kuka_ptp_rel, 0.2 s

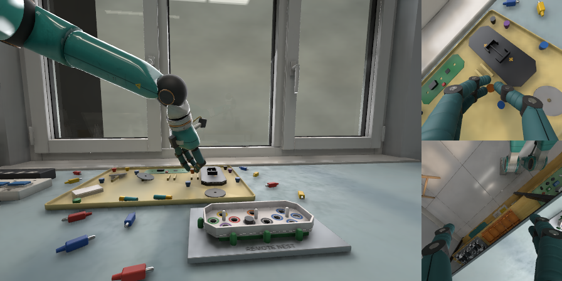R joints 137 102 -72 133 123 -100 -25, 347 -270 237, 0 0 -100, 0 100 0, 126, tips 0 -75 146, 12 74 147, -12 74 147. L joints 122 99 -106 123 -122 58 -36, 544 374 53, 50 16 -85, -13 -96 -25, 7, tips 0 12 145, 12 -9 145, -12 -14 147. Torso joints 317. Base. Head 34 6. Camera 163 52 182, 82 56 -10, 56 -83 0

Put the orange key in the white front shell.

L: PTP_REL {A1 1.20, A2 -2.30, A3 1.97, A4 2.75, A5 0.73, A6 5.00, A7 4.54}
L: GRIP(0.0)
